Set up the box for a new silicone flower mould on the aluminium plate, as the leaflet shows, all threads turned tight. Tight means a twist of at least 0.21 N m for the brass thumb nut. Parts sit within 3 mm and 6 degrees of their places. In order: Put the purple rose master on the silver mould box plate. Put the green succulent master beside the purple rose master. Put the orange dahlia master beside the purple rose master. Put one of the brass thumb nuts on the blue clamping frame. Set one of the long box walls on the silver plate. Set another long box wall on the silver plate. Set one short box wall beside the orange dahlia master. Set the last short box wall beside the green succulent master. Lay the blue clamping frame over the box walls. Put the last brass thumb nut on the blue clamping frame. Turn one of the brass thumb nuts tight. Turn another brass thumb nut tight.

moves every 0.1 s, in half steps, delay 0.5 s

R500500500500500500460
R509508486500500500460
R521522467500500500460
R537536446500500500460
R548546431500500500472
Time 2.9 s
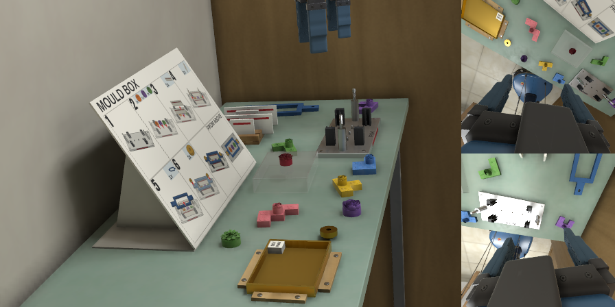C519 R554588695500600500490500600094e624555667 L528571579500600500490500600094e604531561

R553552421
R554556417
R548550428
R538538443
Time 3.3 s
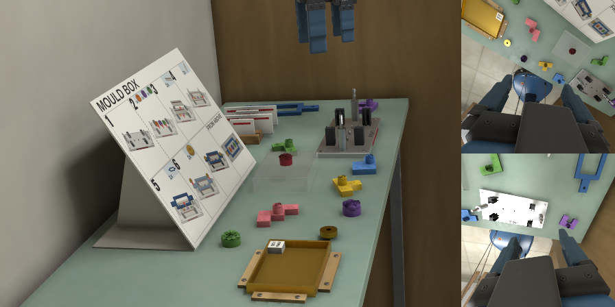C519 R557592690500600500490500600069e627556665 L528571579500600500490500600094e604531561

R523524465
R509510486
hold
hold
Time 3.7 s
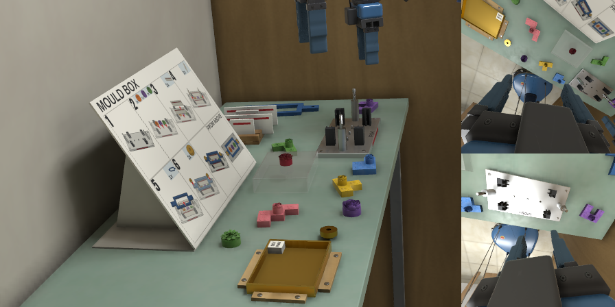C519 R568604673500600501490499600048e643562657 L528571579500600500490500600094e604531561

hold
B501500500
B504502501
B507504502
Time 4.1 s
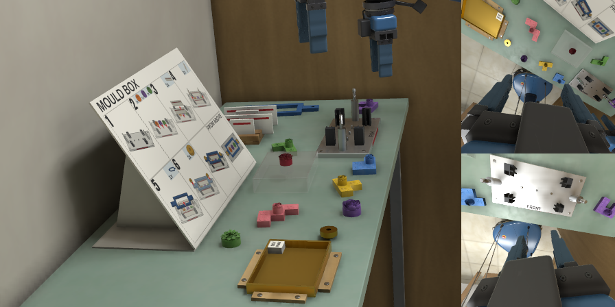C519 R573608667500600500490500600048e650563654 L528571579500600500490500600094e604531561

L499500499 B511505504
B515507505
B518509506
B521510506
B524511507
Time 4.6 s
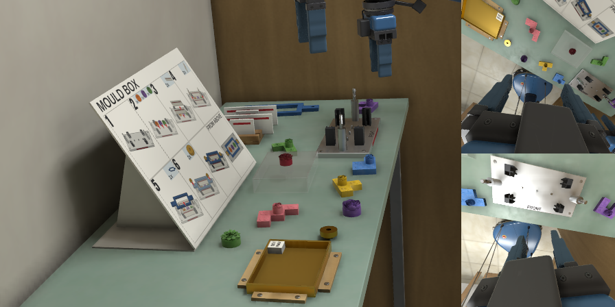C519 R572608667500600500490500600048e650563654 L528571579500600500490500599094e603531561

B526512508
B528513509
B530514509
B532516509
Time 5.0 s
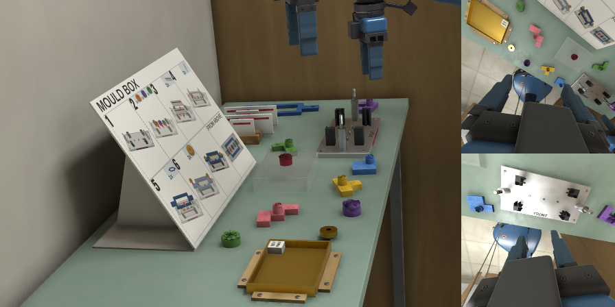C519 R565608661500600500489500599048e643563650 L523571573500600500489500599094e598531556

B533516510
B534516511
B535517511
B535517510
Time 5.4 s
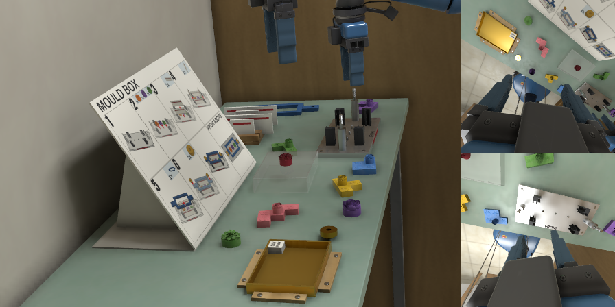C519 R553608652500600500486500599048e631563642 L513571563500600500486500599094e589531548

B534516510
B533516511
B533516510
B532515509
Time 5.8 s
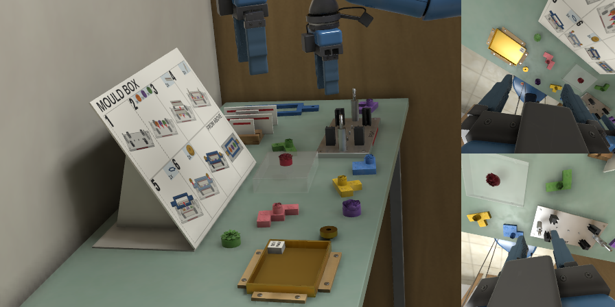C519 R538608639500600500483500599048e616563632 L500571549500600500483500599094e577531536

B530514509
B527513509
B525512508
B522510507
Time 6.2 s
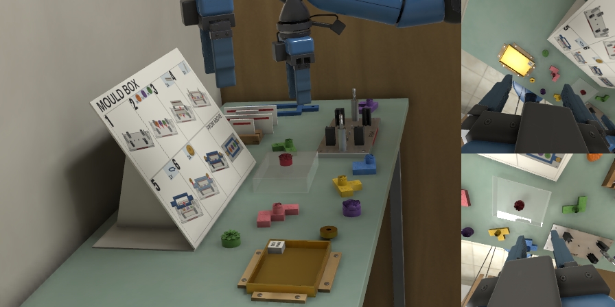C519 R522608626500600500480500598048e601563621 L487571534500600500480500598094e564531524

B519509506
B516508505
B513506504
B509504503
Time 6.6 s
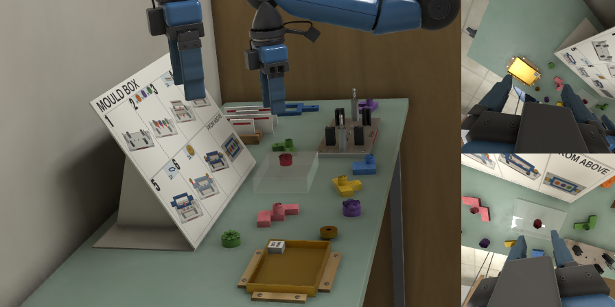C519 R509608613500600500477500597048e588563611 L476571520500600500477500597094e554531513

B506503502
hold
hold
hold
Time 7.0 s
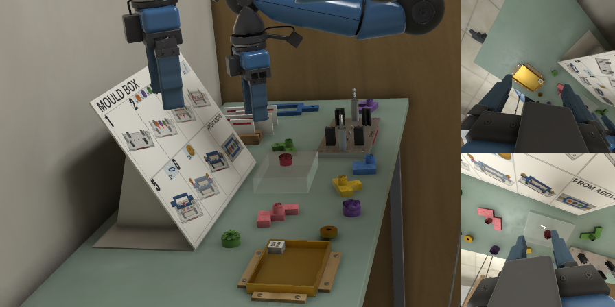C519 R500608605500600500475500597048e579563604 L470571512500600500475500597094e547531505

R520508484500496500500
R540520463500492500500
R557530444500490500500
R569536433500488500500
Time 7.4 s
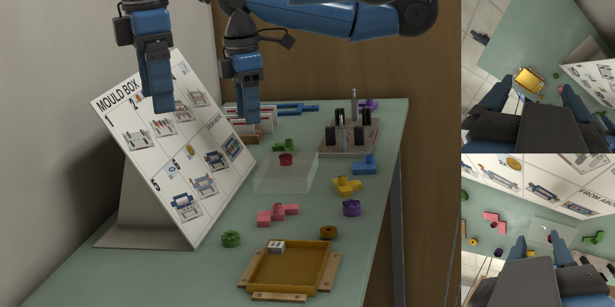C519 R497608602500600500475500597048e576563601 L467571508500600500475500597094e545531502

R576540429500486500500
R578540428500486500500
R578540428499486501500
R576540429497486500500
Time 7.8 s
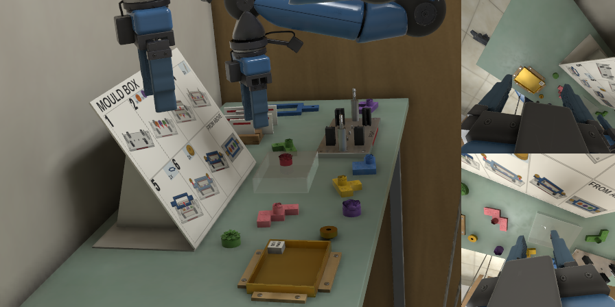C519 R502610598500600500472500596048e581564601 L468571509500600500475500597094e545531503

R575540431499486499500
R571542432499488499500
R553546448497492500500
R534546469497494500500
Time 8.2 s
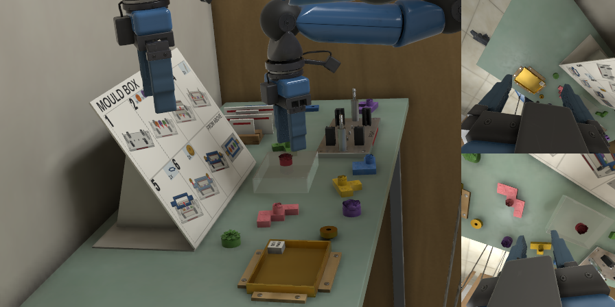C519 R518619583500600501463499593048e595563603 L468571509500600500475500597094e545531503

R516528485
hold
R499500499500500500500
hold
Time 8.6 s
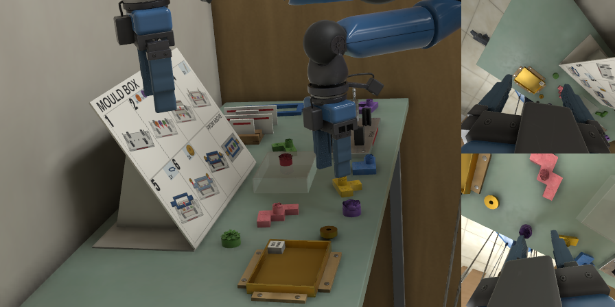C519 R535628568500600501453499588048e602562610 L468571509500600500475500597094e545531503

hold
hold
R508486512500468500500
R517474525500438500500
